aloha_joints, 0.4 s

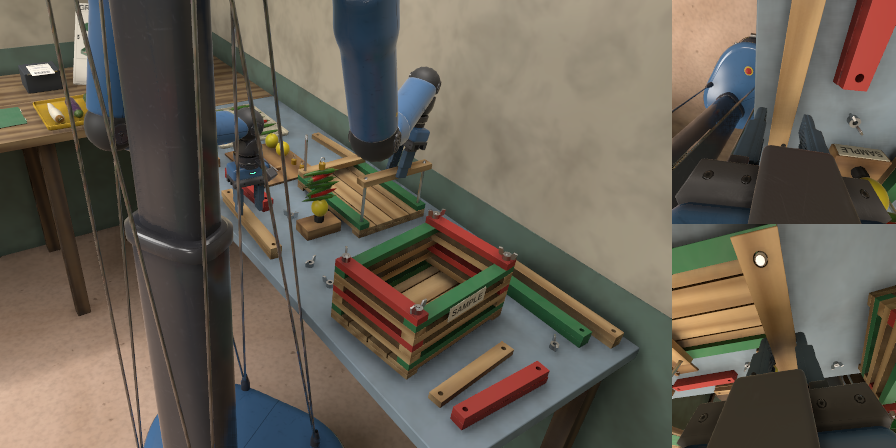R joints -2 16 83 7 -109 33, 491 -179 163, -19 11 -98, -50 -87 0, 29. L joints -23 -19 103 0 -84 80, 288 128 61, 0 0 -100, 84 -54 0, 42. Torso joints 845. Base. Camera -766 -568 843, 77 33 -55, 43 -90 7
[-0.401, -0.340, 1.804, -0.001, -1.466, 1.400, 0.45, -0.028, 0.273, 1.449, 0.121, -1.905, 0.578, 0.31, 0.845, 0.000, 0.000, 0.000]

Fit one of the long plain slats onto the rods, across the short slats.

[-0.405, -0.325, 1.727, -0.001, -1.404, 1.404, 0.45, -0.027, 0.276, 1.328, 0.117, -1.788, 0.563, 0.00, 0.845, 0.000, 0.000, 0.000]
